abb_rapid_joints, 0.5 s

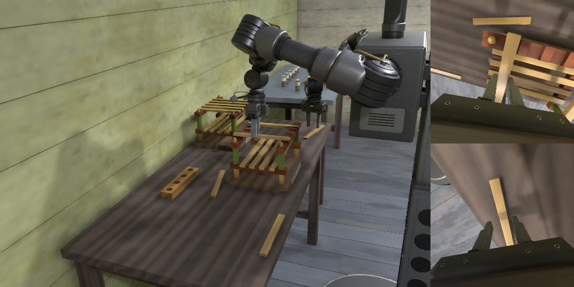R joints 92 72 -122 94 -60 -1 -148, 408 -562 52, 0 1 -100, 98 -18 0, 42. L joints 110 -4 -118 93 -67 20 9, 490 33 204, -1 14 -99, 7 -99 -14, 21. Torso joints 764. Base. Camera -25 1315 715, 44 -82 -37, -89 -45 -6
T_ROB_R: MoveAbsJ [91.8,71.7,-122.4,93.8,-59.5,-1.0,-148.0], vmax, fine, tool0;
T_ROB_R: g_MoveTo 42.0;
T_ROB_L: MoveAbsJ [110.4,-4.4,-118.2,93.3,-67.3,20.3,9.0], vmax, fine, tool0;
T_ROB_L: g_MoveTo 21.0;
Set_torso [763.6];
Set_base [0.0,0.0,0.0];

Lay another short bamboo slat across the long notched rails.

T_ROB_R: MoveAbsJ [86.8,69.7,-122.8,91.1,-54.2,-2.1,-148.4], vmax, fine, tool0;
T_ROB_L: MoveAbsJ [108.9,-5.5,-118.8,91.3,-66.9,19.9,8.2], vmax, fine, tool0;
T_ROB_L: g_MoveTo 1.4;
Set_base [0.1,0.0,0.0];
